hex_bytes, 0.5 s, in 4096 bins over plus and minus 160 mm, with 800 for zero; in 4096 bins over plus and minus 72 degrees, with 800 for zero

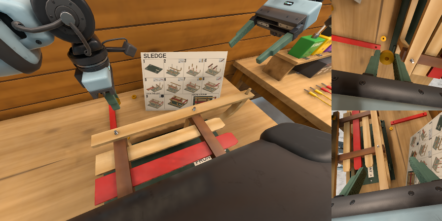R 230 144 334, -66 71 -25, -35 0 94, 96. L -155 251 231, 0 100 1, 34 0 -94, 29. Base. Head -20 52. Camera 514, 0 79 62, 100 0 0

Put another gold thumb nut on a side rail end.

800800800800800800217713BA67E2800800800FFE800800800800800
